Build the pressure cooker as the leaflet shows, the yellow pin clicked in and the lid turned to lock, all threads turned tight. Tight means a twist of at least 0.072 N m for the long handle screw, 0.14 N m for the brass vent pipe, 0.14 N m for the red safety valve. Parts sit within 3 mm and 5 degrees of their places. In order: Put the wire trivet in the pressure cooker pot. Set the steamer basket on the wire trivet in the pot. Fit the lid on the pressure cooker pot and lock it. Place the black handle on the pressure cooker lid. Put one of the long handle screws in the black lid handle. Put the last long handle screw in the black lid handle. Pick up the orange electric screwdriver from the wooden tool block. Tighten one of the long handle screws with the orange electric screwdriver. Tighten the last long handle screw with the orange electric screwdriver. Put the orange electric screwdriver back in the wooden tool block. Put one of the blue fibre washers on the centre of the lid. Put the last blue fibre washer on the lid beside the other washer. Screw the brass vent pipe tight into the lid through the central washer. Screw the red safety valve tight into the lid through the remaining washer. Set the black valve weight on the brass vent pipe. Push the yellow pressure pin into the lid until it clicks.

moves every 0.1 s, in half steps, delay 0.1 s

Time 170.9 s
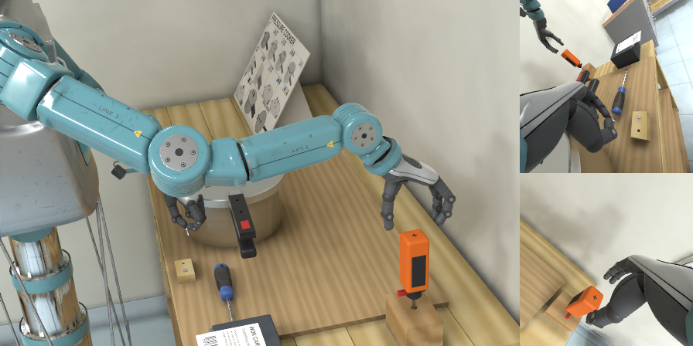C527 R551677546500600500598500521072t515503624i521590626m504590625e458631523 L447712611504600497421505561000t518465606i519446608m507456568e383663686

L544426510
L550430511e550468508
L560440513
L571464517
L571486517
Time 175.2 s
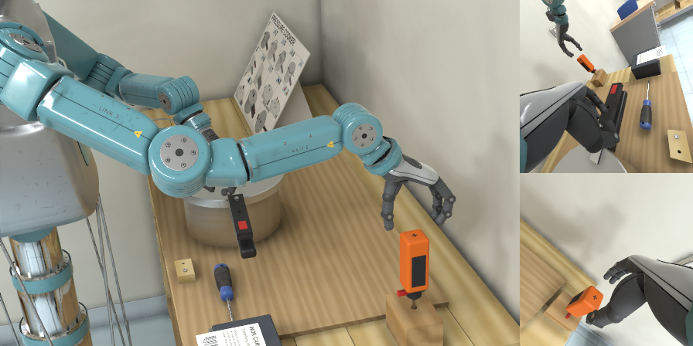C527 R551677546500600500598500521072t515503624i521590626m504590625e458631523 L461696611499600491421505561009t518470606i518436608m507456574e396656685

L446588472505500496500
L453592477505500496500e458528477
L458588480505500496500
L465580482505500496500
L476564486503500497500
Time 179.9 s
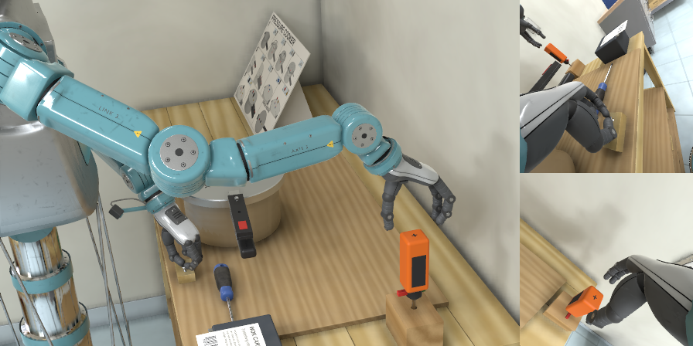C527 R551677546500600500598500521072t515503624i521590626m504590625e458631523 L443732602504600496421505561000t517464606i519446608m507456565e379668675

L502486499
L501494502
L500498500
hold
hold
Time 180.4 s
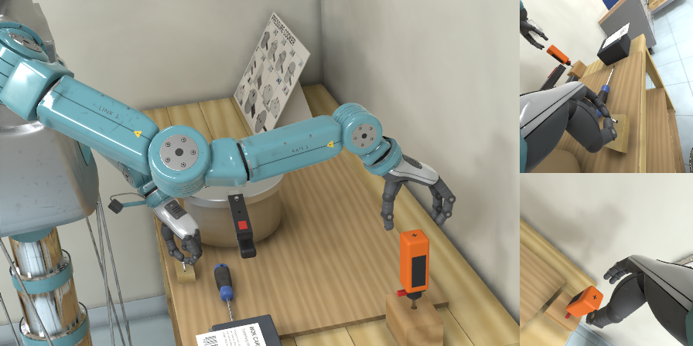C527 R551677546500600500598500521072t515503624i521590626m504590625e458631523 L443730602504600496421505561000t517464606i519446608m507456565e380667675

L503478500
L508452501
L520432502
L530424502
L537420501
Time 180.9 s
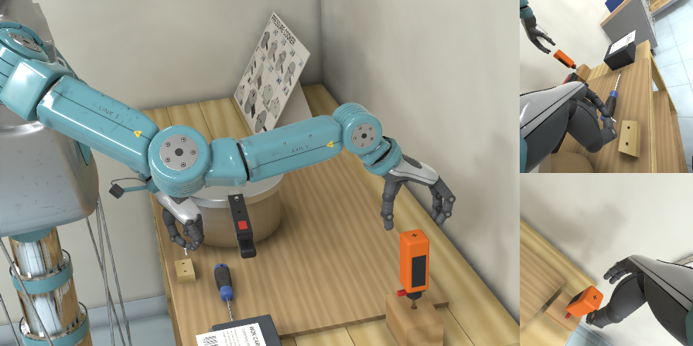C527 R551677546500600500598500521072t515503624i521590626m504590625e458631523 L446719602504600496421505561000t517464606i519446608m507456565e382666677

L541422503
L545422505
L547424503
L554430503e556466499
L562440504
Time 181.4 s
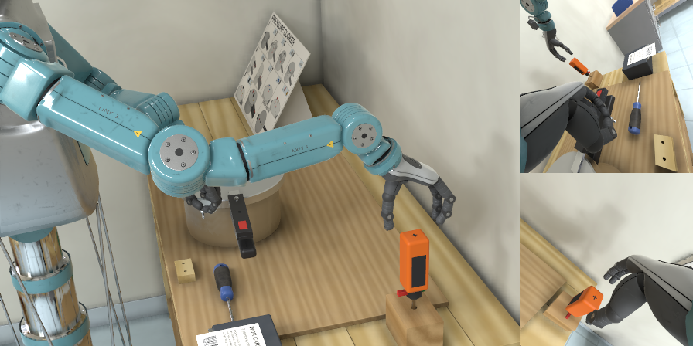C527 R551677546500600500598500521072t515503624i521590626m504590625e458631523 L457698603504600496421505561000t517464606i519446608m507456565e393661678

L570462507
L571486504t501497498i500504498m500499499
L552508504
L531520503
L511518501
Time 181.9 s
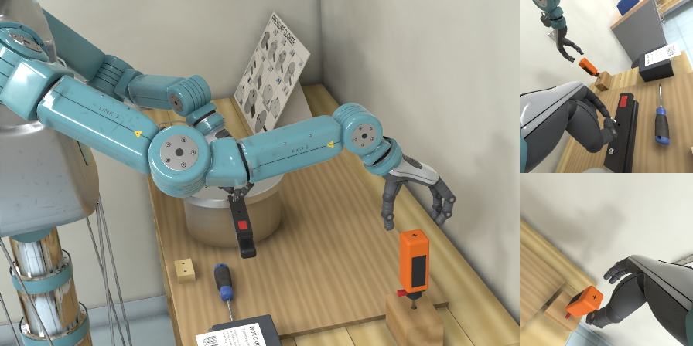C527 R551677546500600500598500521072t515503624i521590626m504590625e458631523 L473693604503600497421505561000t518465606i519446608m507455564e404653675

L503508500
hold
hold
hold
L501510502496500498500
L503520503493500498500
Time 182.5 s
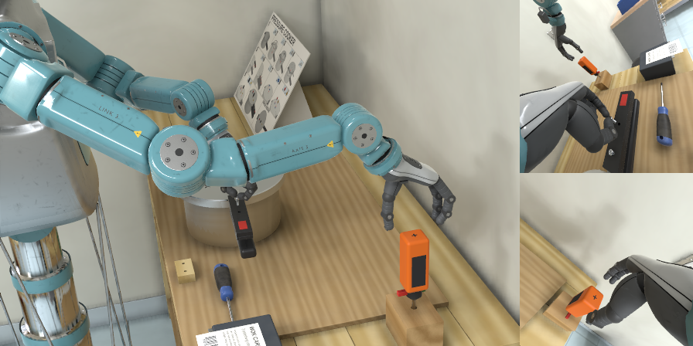C527 R551677546500600500598500521072t515503624i521590626m504590625e458631523 L474695604504600496421505561000t518465606i519446608m507455564e405653674

L501520502495500497500
L500514500
L500510500
L500508500
L500508500498500501500
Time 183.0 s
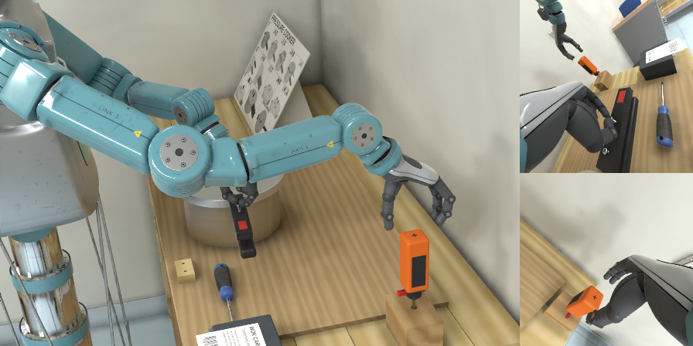C527 R551677546500600500598500521072t515503624i521590626m504590625e458631523 L474699604506600493421509561000t518465606i519446608m507455564e403655675

L500508500
L500508500
L499508498t500498499i500503498
L499506498t500499500i500501500
Lt500501500i500499500
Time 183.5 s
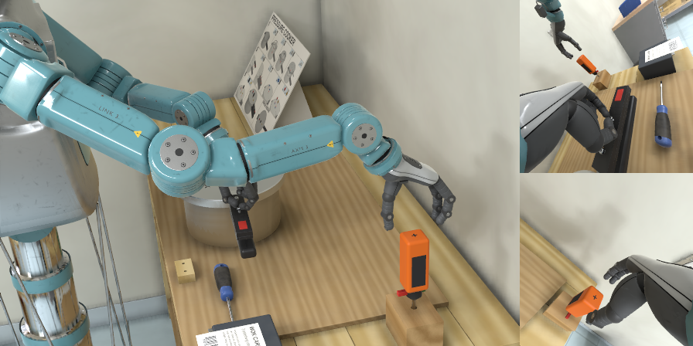C527 R551677546500600500598500521072t515503624i521590626m504590625e458631523 L474701604505600492421509561000t518465606i519446608m507455564e402655674

Lt500504500i499494500m500500502
Lt499509501i498488500m500501505
Lt500506501i499490500m500500504
Lt499503501m500501506
Li500499500m499500505
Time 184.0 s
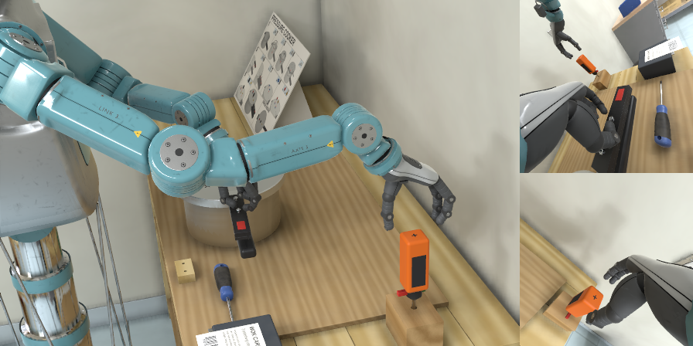C527 R551677546500600500598500521072t515503624i521590626m504590625e458631523 L474701604505600492421509561010t518471606i518436608m507456568e402655674

Lt500499500m499501505
hold
hold
R500522500 L500486500
R500544500 L501472502
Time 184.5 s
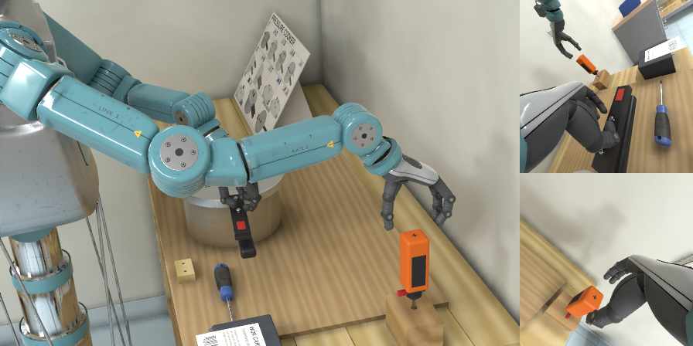C527 R551677546500600500598500521072t515503624i521590626m504590625e458631523 L474701604505600492421509561009t518470606i518436608m506457574e402655674

R498564501500498500500 L501464504
R500574503 L499464511500502500500t500503500i500497500
R498570501 L494474533503504500500t499508501i499492500
R500554500 L490486560504506502500t498512501i498487499
R500538500 L484494582503506503500t497514506i498484507
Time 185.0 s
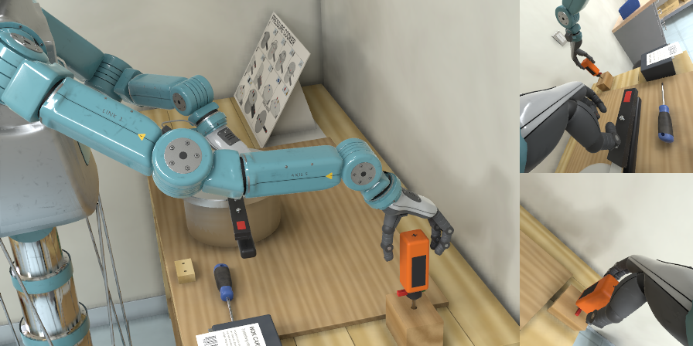C527 R551694546500600500598500522072t515503624i521590626m504590625e458634528 L473693609505600494422508563016t517475607i517431608m506457574e403653678

R501526502t500503500i500498500m500497500 L480498596503506503500t497516513i498482516
R500514500t500505500i500496500m500495500 L479502602504508502500t499518516i499483516
L479506602504508502500t501517511i500491509
Rt500505500i500496500m500495500 L481510600503508503500t502509505i501494503
Rt500504500i500496500m500495500 L480514599503508503500t501503501i500497501
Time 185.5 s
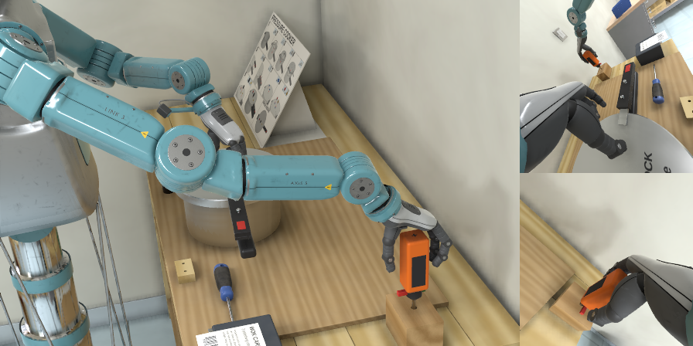C527 R551699546500600500598500522064t515507624i521586626m504586625e459635532 L468693635503600496427505568053t515500624i515407625m506457574e395650697

Rt500504500i500496500m500495500 L479516602504508502500t501502500
Rt500504500i500496500m500495500 L480516599504508502500t499502500
Rt500504500i500495500m500495500 L482514592503506503500
Rt500504500i500495500m500495500 L484512582503506503500
Rt500504500i500495500m500495500 L488510564
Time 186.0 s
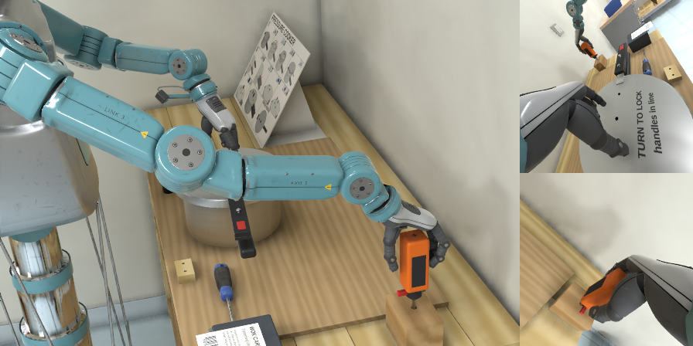C527 R551699546500600500598500521051t515513624i521580626m504578625e458635532 L463697661501600499431502573058t515503624i515404626m506457574e385645711

Rt500504500i500495500m500496500 L491508543501504502500
Rt500504500i500495500m500501500 L495504522501502502500
Rt500504500i500494500m500501500
Rt500504500i500499500 L500500500
Rt500504500
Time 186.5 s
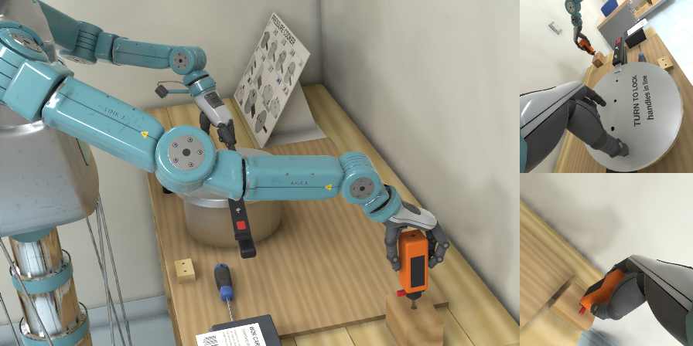C527 R551699546500600500598500521042t515518624i521574626m504577625e459635532 L461698669500600500433500574058t515503624i515404626m506457574e381642715

Rt500500499i500498499
Rt501513497i499488497m500496499
Rt502526493i499479495m500491498
Rt503536488i499473492m500488497 L500500500
hold
Rt504536487i499473491m500489497
hold
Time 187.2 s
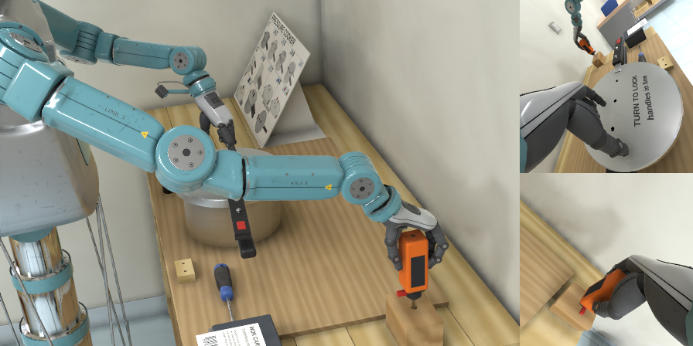C527 R551699546500600500598500521036t515522624i521572625m504573625e459635532 L461698669500600500433500574058t515503624i515404626m506457574e381642715

hold
hold
R502500499
hold
hold
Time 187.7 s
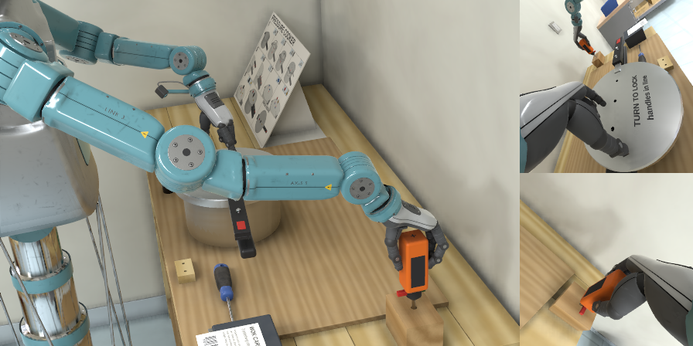C527 R551699546500600500598500522036t515522624i520572625m503573625e459634532 L461698669500600500433500574058t515503624i515404626m506457574e381642715

R500488500
R500474500
R502460499
R500454500
R501442502
